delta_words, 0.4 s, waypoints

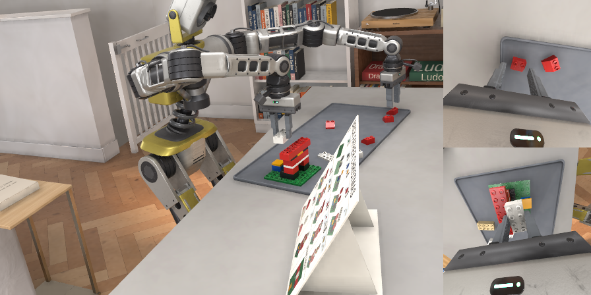R 108 577 1443, 0 100 1, -86 0 51, 30. L 554 665 1847, 0 100 0, -66 0 -75, 46. Base. Camera 717, -5 38 92, 99 13 0

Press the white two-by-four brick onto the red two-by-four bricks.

R right 33 down 10 near 14 cw 6 close 30 L right 0 tipaway 0 B500500500
